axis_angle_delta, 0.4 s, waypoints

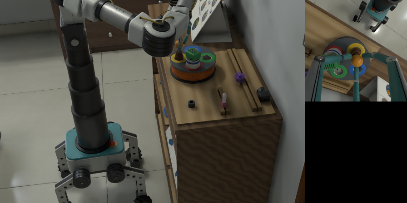R 430 -113 146, 5 9 -100, 5 99 9, 35, tips 0 -21 199, 20 13 199, -23 13 200. Base. Camera 113 -1674 1174, 9 76 -64, 99 -16 -5

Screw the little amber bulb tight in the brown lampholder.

position: 0.0 0.1 0.0; gripper: 4.4; thumb: 0.0 -0.7 0.1; index: 0.4 0.2 0.0; middle: -0.2 0.1 0.0
base: 0.0 0.0 0.0
